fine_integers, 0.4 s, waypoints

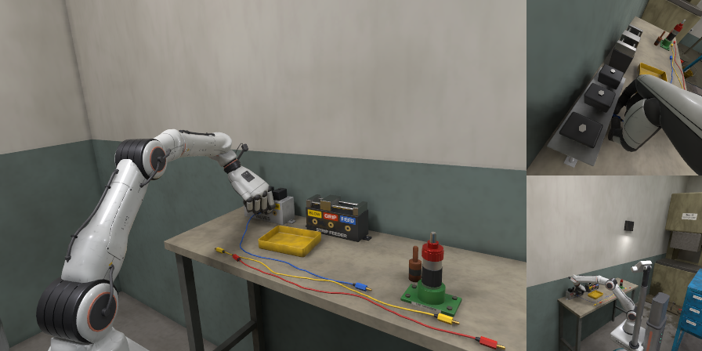R 778 91 895, 26 14 -96, -6 -99 -16, 0, tips 19 53 154, 26 80 157, 9 64 89, -14 61 79, -31 59 72. Base. Camera -213 -705 1355, 77 59 -24, 59 -80 -8
77760,9109,89510,-29669,1180,-3841,0,1880,5258,15394,2566,8039,15738,919,6418,8901,-1447,6107,7914,-3120,5935,7189,0,0,0

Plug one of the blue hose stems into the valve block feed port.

76716,8457,91497,-29507,526,-4416,881,2075,4331,15519,2476,8971,15730,919,6218,9501,-1447,5906,8415,-3020,5735,7689,0,0,0
